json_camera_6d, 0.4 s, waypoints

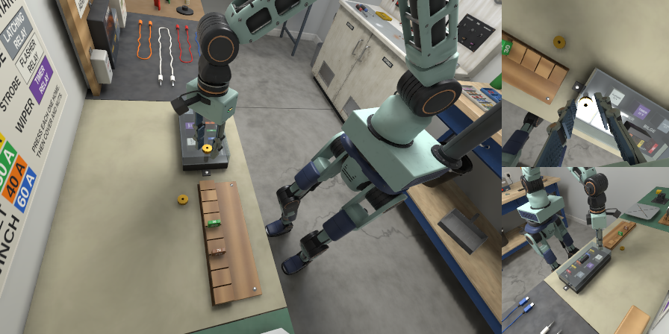R -116 -55 630, -21 60 77, -84 -51 18, 39. Base. Camera 1445, 21 -61 -77
{"arm": {"position": [-0.116, -0.055, 0.630], "rotation": [-0.501, 0.611, -0.613, -0.841, -0.512, 0.177], "gripper": 0.039}, "base": [0.000, 0.000, 0.000]}

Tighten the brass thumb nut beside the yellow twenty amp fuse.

{"arm": {"position": [-0.115, -0.053, 0.631], "rotation": [-0.041, 0.782, -0.622, -0.979, -0.156, -0.132], "gripper": 0.039}, "base": [0.000, 0.000, 0.000]}
